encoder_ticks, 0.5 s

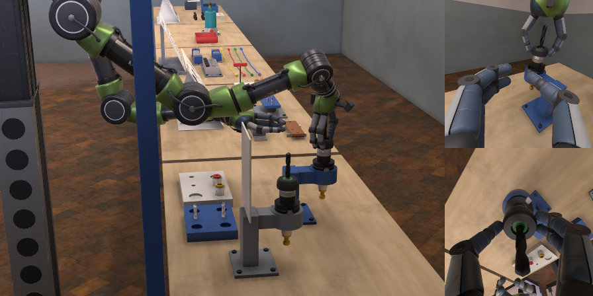R joints 7 44 67 30 -86 132, 747 -253 1030, -1 -1 -100, -70 -71 2, 49, tips 0 -33 145, 12 33 146, -12 34 147. L joints -18 10 87 80 -58 14, 650 -104 1030, 82 -57 -9, -57 -82 -2, 24, tips 0 21 145, 12 -20 146, -12 -20 147. Torso joints 667. Base. Camera 152 -1965 1640, 16 93 -33, 98 -18 -1
2131,2550,2815,2389,1073,3551,49,0,-33,145,12,33,146,-12,34,147,1843,2163,3042,2956,1385,2209,24,0,21,145,12,-20,146,-12,-20,147,667,0,0,2048

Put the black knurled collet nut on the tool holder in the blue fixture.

2141,2743,2443,2484,794,2892,44,0,-30,145,12,31,146,-12,31,147,1842,2162,3044,2955,1386,2209,24,0,21,145,12,-20,146,-12,-20,146,667,0,0,2048
